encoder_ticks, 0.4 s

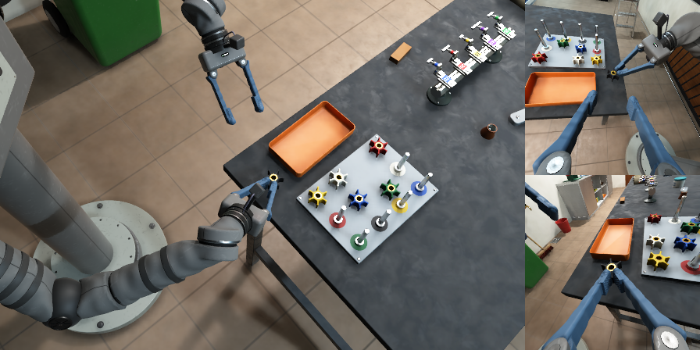R joints 26 14 -23 89 -138 72 -63, 631 -14 857, 41 76 -50, 88 -47 0, 3. L joints 90 59 -108 113 -97 27 -15, 564 136 947, 40 -65 -64, -85 -53 1, 60. Camera 590 -486 1846, 2 45 -89, 100 3 4
2349,2210,1787,3059,475,2863,1329,3,3072,2719,818,3329,947,2356,1872,60

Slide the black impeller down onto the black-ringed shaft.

2355,2210,1789,3066,465,2865,1347,0,3072,2719,818,3329,946,2356,1873,60
